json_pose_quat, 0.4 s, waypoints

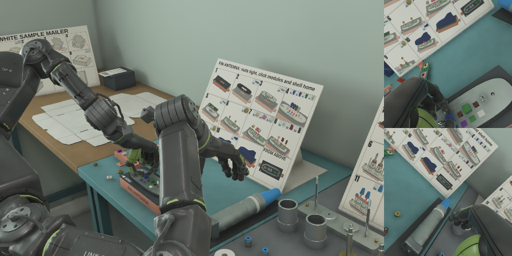R 410 -274 152, 0 1 -100, 98 18 1, 96, tips 15 -12 123, 21 106 124, 4 106 125, -13 107 122, -28 104 102. L 412 25 45, -6 -6 -100, -100 -1 7, 3, tips 18 -33 106, 19 -56 108, 6 -45 63, -10 -43 56, -22 -42 51. Base. Camera -93 -928 641, 53 75 -40, 80 -59 -6
{"right": {"position": [0.410, -0.274, 0.152], "rotation": [0.001, -0.641, -0.767, -0.005], "gripper": 0.096, "thumb": [0.015, -0.012, 0.123], "index": [0.021, 0.106, 0.124], "middle": [0.004, 0.106, 0.125], "ring": [-0.013, 0.107, 0.122], "little": [-0.028, 0.104, 0.102]}, "left": {"position": [0.412, 0.025, 0.045], "rotation": [0.044, 0.711, -0.702, -0.002], "gripper": 0.003, "thumb": [0.018, -0.033, 0.106], "index": [0.019, -0.056, 0.108], "middle": [0.006, -0.045, 0.063], "ring": [-0.010, -0.043, 0.056], "little": [-0.022, -0.042, 0.051]}, "base": [0.000, 0.000, 0.000]}

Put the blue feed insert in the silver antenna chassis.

{"left": {"position": [0.411, 0.025, 0.041], "gripper": 0.001, "thumb": [0.018, -0.035, 0.104], "index": [0.019, -0.052, 0.106], "ring": [-0.010, -0.042, 0.056], "little": [-0.021, -0.041, 0.051]}}
